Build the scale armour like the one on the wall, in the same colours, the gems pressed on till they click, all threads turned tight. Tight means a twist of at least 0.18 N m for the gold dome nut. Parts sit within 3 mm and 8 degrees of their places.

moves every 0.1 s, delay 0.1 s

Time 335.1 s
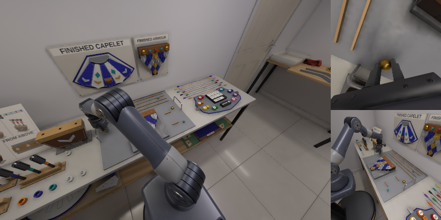C547 R398661351500600500596500473027e460565310

R528470511500485500500
R538483516500479500500
R544488518500477500500
R545489518500476500500
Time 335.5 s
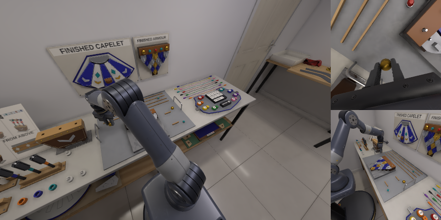C547 R411651357500600500600500498027e469556310

R545492518500475500500
R543495517500476500500
R535499514500481500500
R525501510500486500500
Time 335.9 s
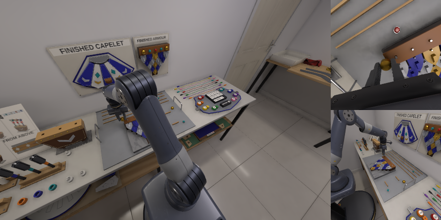C547 R428648364500600500596501529027e480550311

R513501505501493499500
R505500501501498500500
hold
R501499499500500500500
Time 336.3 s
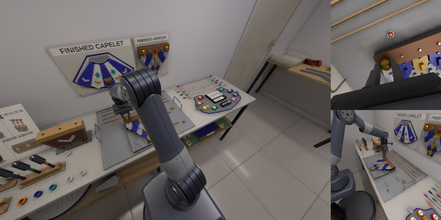C547 R434649367500600500591500542027e483548312

hold
R500501499
R500503499
R501504499
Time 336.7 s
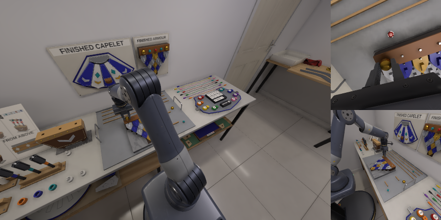C547 R434649367500600500591500542027e483549312

R501504499
R501504499
R501503500500504500500
R501501500500525499500
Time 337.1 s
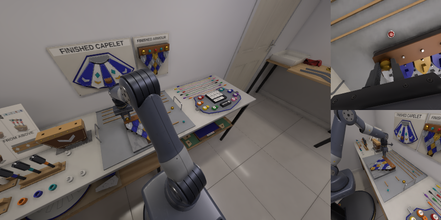C547 R434651366500600500591500541027e483549313

R501500500500547499500
R501499500500557500500
R501499500501559500500
R501499500501559499500
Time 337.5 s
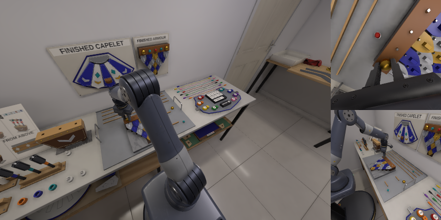C547 R434652366500600500599500484027e482550313

R501499500500559499500
R501499499500559500500
R501499499500559499500
R501499499500558499500
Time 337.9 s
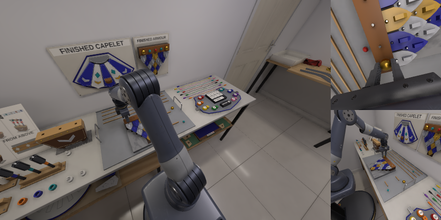C547 R434652366500600500540500408027e482549313

R501499499500559500500
R501499499500559500500
R501499499500560500500
R501499499500558500500
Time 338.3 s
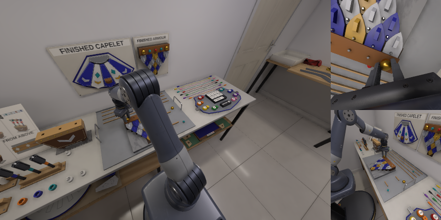C547 R434652366501600500454500411027e482549313

R501499499500559499500
R501499499500559499500
R501499499500559499500
R501499499500558499500
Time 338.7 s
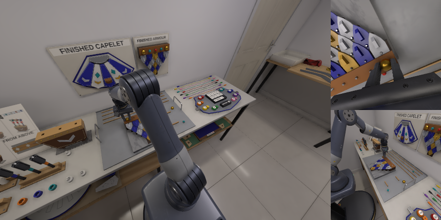C547 R434652366500600500402500480027e482550313

R501499500500559499500
R501499500500559499500
R501499500500559499500
R501499499500558499500
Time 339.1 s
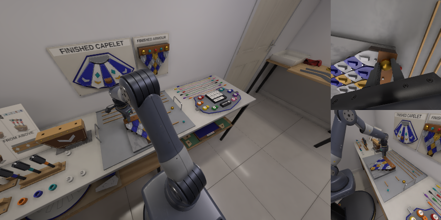C547 R434652366500600500423500564027e482550313

R501499499500559499500
R501499499500560499500
R501499500500558499500
R501499500500551499500
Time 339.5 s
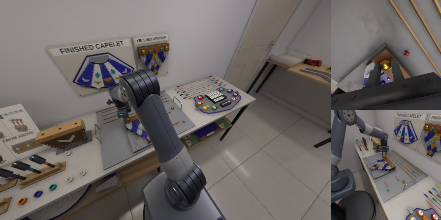C547 R434652366500600500501500600027e482549313

R501499500500544499500
R501499500500525500500
R501499500500508500500
hold
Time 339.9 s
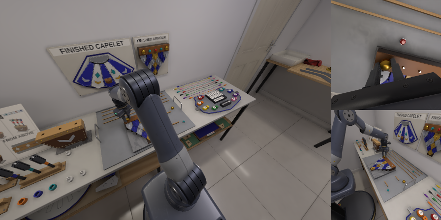C547 R434652366501600500550499587027e482550313

hold
R501499500500500500510
R501499500500500500507
hold
R501500499
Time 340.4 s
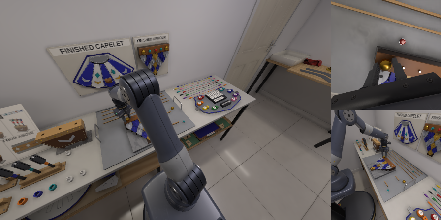C547 R434652367501600500550499586034e482550313

R501500499500487500500
R501499499500463501500
R501499499500447501500
R501499499500443500500
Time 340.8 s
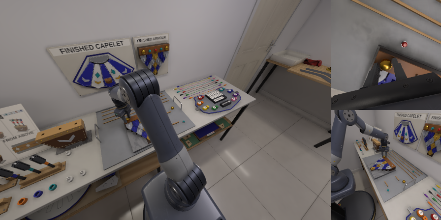C547 R434652366501600500526500596034e482550313

R501499500500441500500
R501499500500441501500
R501499500499442501500
R501499499500442500500
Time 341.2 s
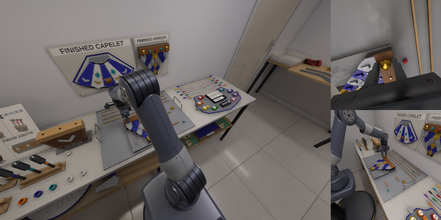C547 R434652366500600500442500582034e482549313

R501500499500441500500
R501499499500441500500
R501499500500441501500
R501499500500440501500
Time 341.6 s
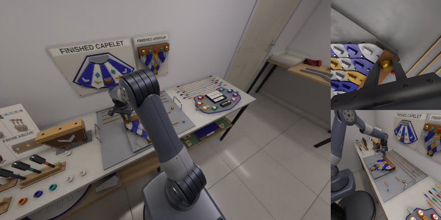C547 R434652366501600500400501507034e482550313

R501499500500441500500
R501499500500441500500
R501500499500441500500
R501500499500442500500
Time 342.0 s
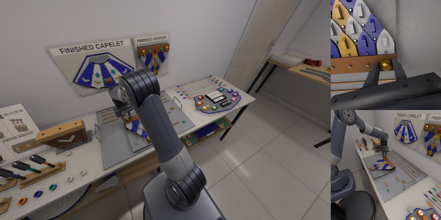C547 R434652366501600500425501434034e482549313

R500499500500442500500
R501499500499441500500
R501499499499441500500
R501499499500441501500
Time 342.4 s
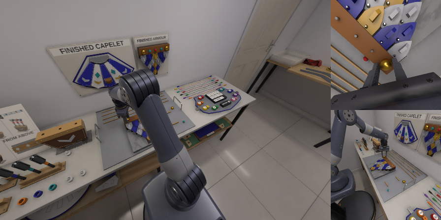C547 R434652366501600500515500401034e482550313

R501499500500446501500
R501499500500458500500
R501500500500473500483
R501500499500488500500
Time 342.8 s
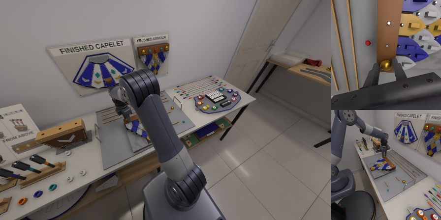C547 R434652367501600500580499440034e482550313

hold
hold
hold
hold
R501499499500513500500
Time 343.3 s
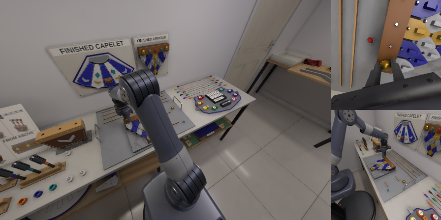C547 R434652366501600500586499449027e482550313

R501499499500537500500
R501499499501553500500
R501499500501558500500
R501499500500559500500
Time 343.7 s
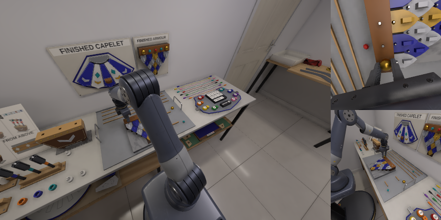C547 R434652366501600500553500415027e482550313

R501499500500559500500
R501499500500559500500
R501499500500559499500
R501499500500559499500
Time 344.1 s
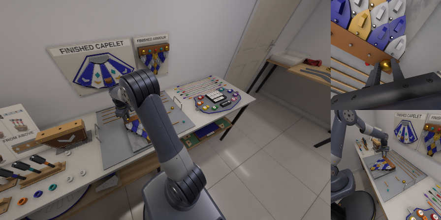C547 R434652366500600500468500405027e482550313

R501499500501559499500
R501499500501559499500
R501499500501559499500
R501499500501558499500
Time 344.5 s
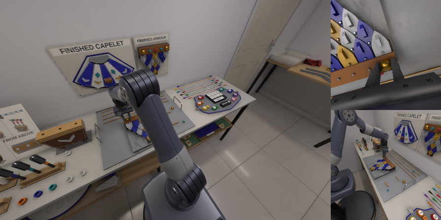C547 R434652366500600500406500466027e482550313

R501499500501559499500
R501499500500559499500
R501499500500560499500
R501499500500559499500
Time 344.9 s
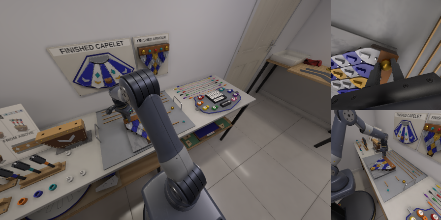C547 R434652366500600500414500551027e482550313

R501499500500559499500
R501499500500559499500
R501499500500559499500
R501499500500553500500
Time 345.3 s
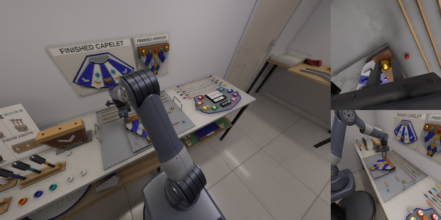C547 R434652366500600500487500599027e482550313

R501499500500543500500
R501499500500528500500
R501499499500513500500
hold
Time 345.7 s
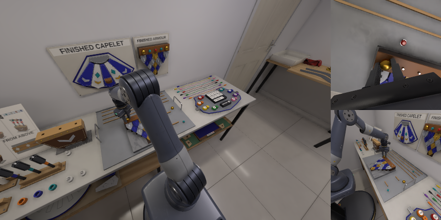C547 R434652367500600500545500589027e482550313

hold
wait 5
R501499498500500500510
R501499498500500500507
hold
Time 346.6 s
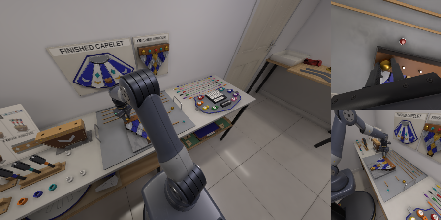C547 R434652366500600500551500586027e482550313

hold
R501499500500487500500
R501499500500463500500
R500500500500447500500
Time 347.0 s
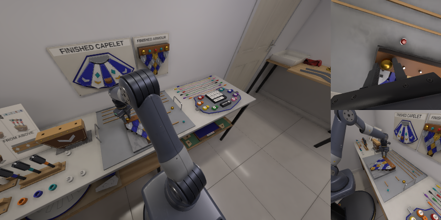C547 R434652366501600500543500590034e482549313

R500500500500441501500
R501499500500441501500
R502499499500441500500
R501499499500441500500
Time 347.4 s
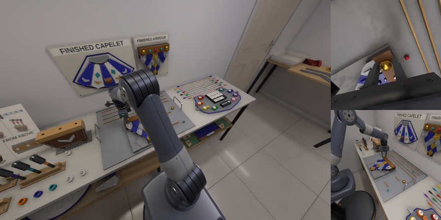C547 R434652366500600500462500593034e482550313

R501499500499441500500
R501499500499441500500
R501500500500441501500
R501500499500441501500
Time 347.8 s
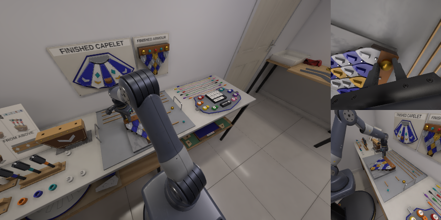C547 R434652366501600500404501529034e482550313

R501499499500441500500
R501499499500441500500
R501499500500441501500
R501499500500442501500
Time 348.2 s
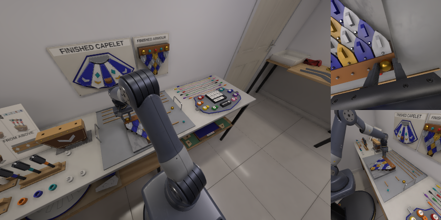C547 R434652366501600500418501443034e482550313

R501499500500442500500
R501499499500441500500
R501499499500441500500
R501499500500441500500
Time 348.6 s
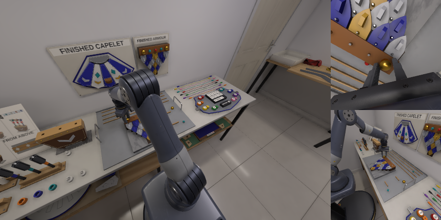C547 R434652366500600500492500400034e482549313

R501499500500441500500
R501500500500446500500
R501500499500457500500
R501499499500472501483
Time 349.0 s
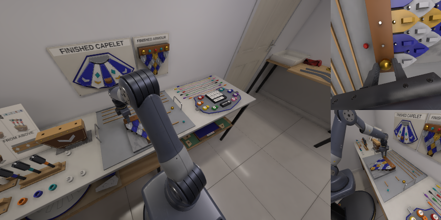C547 R434652366501600500571500429034e482550313

R501499500500488501500
R501499500500497500500
hold
R501499500500514500500
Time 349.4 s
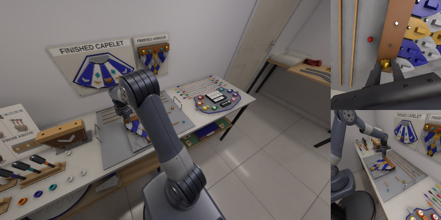C547 R434652366500600500586500450027e482549313

R501499500500537499500
R501499500500553499500
R502499499500558500500
R502499499500559500500
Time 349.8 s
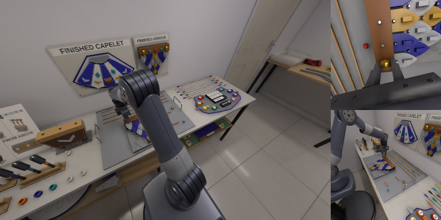C547 R434652366500600501554500416027e482550313

R502499499500559499500
R502499499500559499500
R502499498500559500500
R502499498500560500500
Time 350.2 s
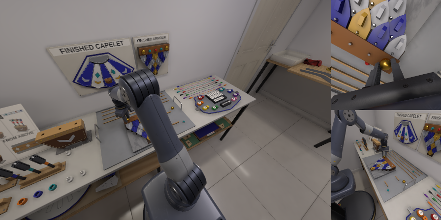C547 R434652366501600501469501405027e482550313

R502499498500559500500
R502499497499558499500
R501499497499560499500
R501499497499559500500
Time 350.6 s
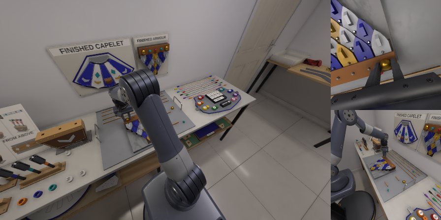C547 R434652367500600501406501465027e482550313

R501499497500559500500
R500499497500559499500
R500499497499559500500
R500499497499559500500
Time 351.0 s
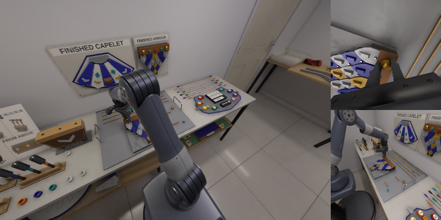C547 R434652367500600501409500542027e482550313

R500499497499558500500
R499499498500558500500
R499499498500559500500
R499499498500554500500
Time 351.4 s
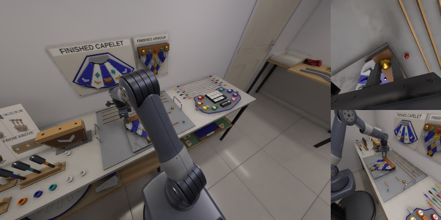C547 R434652366501600501486499599027e482550313

R499499499500543500500
R499499499500528500500
R499499499500512500500
hold
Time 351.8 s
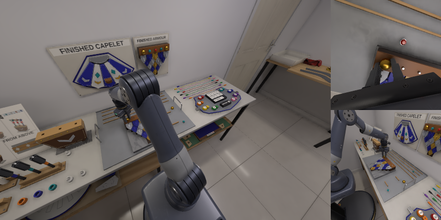C547 R434652366501600500548499588027e482550313

hold
R499499499500500501510
R499499499500500501507
R500499499500499500500
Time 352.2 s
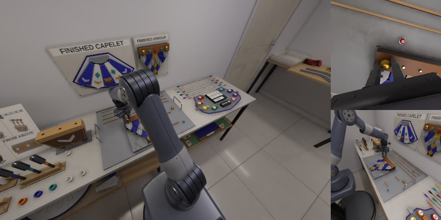C547 R434652366501600500551500586029e482550313

hold
R501500500500496500500
R501500500500475500500
R501499500500453500500
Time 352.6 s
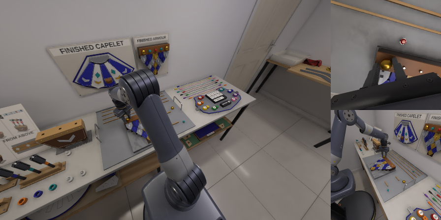C547 R434652366501600500549500587034e482550313

R501499499500443501500
R501499499500441501500
R501499500500442500500
R501499500500441500500
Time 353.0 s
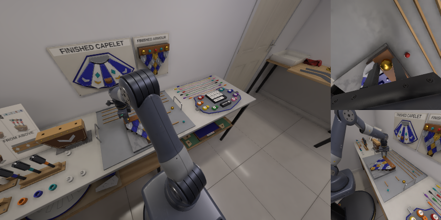C547 R434652366500600500473500596034e482549313

R501499499499441500500
R501499499499441500500
R500500500500441501500
R501500500500440501500
